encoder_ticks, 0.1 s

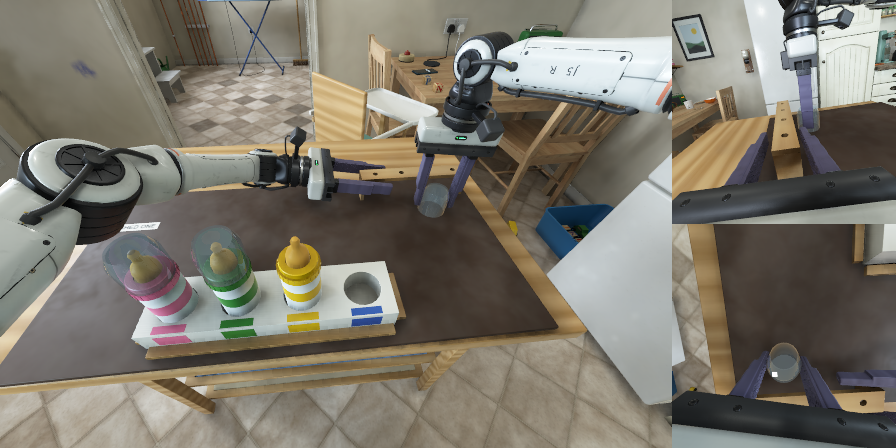R joints 107 27 -113 67 -70 82 42, 577 -209 897, -1 0 -100, 11 99 0, 55. L joints 88 6 -133 42 -140 -56 63, 630 -104 909, 10 -98 -19, -100 -10 0, 58. Torso joints 290. Base. Head 0 46. Camera 151 0 1260, 70 0 -72, 0 -100 0
3262,2359,762,2810,1253,2986,2520,55,3052,2115,536,2522,458,1413,2762,58,290,0,0,2048,2048,2570

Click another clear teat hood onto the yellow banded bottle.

3264,2359,762,2810,1253,2988,2520,40,3055,2116,536,2525,459,1414,2762,58,290,0,0,2048,2048,2570
